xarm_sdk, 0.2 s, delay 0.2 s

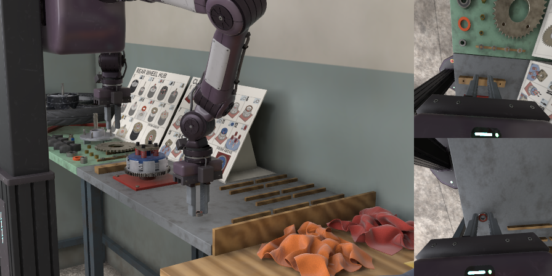R 220 -283 33, 0 0 -100, 100 0 0, 23. L 285 337 131, -1 0 -100, 100 0 -1, 20. Base. Camera -521 -1466 508, 53 82 -21, 84 -54 0
right.set_servo_cartesian([220.4, -282.5, 32.6, -179.7, 0.2, 90.2])
right.set_gripper_position(175)
left.set_servo_cartesian([284.7, 336.6, 131.5, -179.4, -0.1, 90.1])
left.set_gripper_position(153)
base.move(0.0, 0.0, 0.0)

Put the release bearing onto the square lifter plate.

right.set_servo_cartesian([234.7, -194.4, 69.3, -179.7, 0.1, 89.7])
right.set_gripper_position(0)
left.set_servo_cartesian([285.1, 337.1, 131.1, -179.4, 0.0, 90.1])
base.move(0.1, 0.0, 0.0)
